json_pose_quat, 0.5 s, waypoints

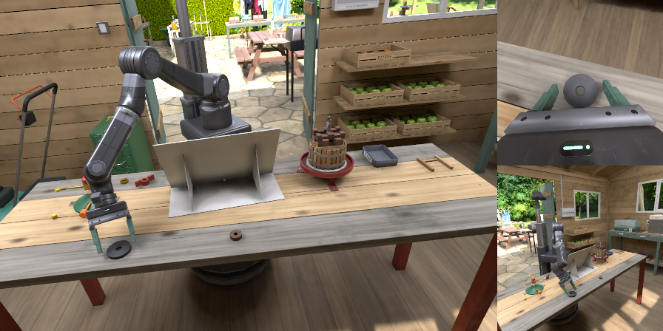R 500 -572 29, 58 -7 -81, -13 -99 0, 87. Base. Camera 1309 -538 663, -76 42 -50, 52 85 -7
{"arm": {"position": [0.500, -0.572, 0.029], "rotation": [0.020, 0.949, -0.060, 0.307], "gripper": 0.087}, "base": [0.000, 0.000, 0.000]}

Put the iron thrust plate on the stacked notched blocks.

{"arm": {"position": [0.500, -0.572, 0.017], "rotation": [0.019, 0.947, -0.061, 0.314], "gripper": 0.047}}
